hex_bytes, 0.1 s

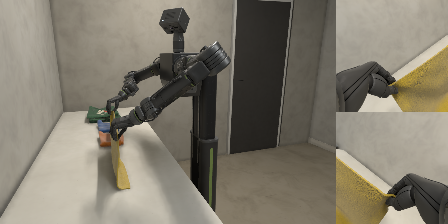R -333 327 1304, -18 93 -31, -87 -30 -39, 0, tips 12 34 104, 19 43 106, 3 41 106, -11 38 102, -23 40 92. L -218 328 915, -33 92 22, 94 30 13, 0, tips 11 -32 105, 18 -43 106, 4 -42 106, -10 -38 102, -23 -40 92. Base. Camera 1372, 0 24 97, 100 2 0

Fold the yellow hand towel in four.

81B81078981980A7FBFFF8008008008008008008008008008008008008008008008227F17917E98037EEFFF800800800800800800800800800800800800800800800800800800
